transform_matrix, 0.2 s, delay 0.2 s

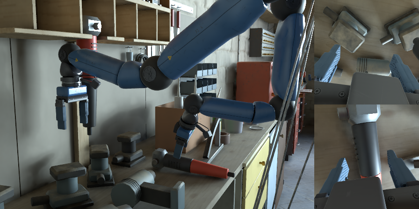R 452 -152 101, 35 -28 -90, 5 -95 31, 74. L 682 215 259, 0 0 -100, 0 -100 0, 94. Camera -49 1017 475, 46 -88 -15, -89 -46 0
right matrix: 0.936 0.050 0.348 0.452 0.154 -0.948 -0.278 -0.152 0.316 0.314 -0.896 0.101; gripper: 0.074
left matrix: 1.000 0.000 0.000 0.682 0.000 -1.000 0.000 0.215 0.000 0.000 -1.000 0.259; gripper: 0.094

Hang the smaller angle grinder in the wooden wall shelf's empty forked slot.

right matrix: 0.965 0.006 0.262 0.460 0.106 -0.924 -0.368 -0.169 0.239 0.383 -0.892 0.045
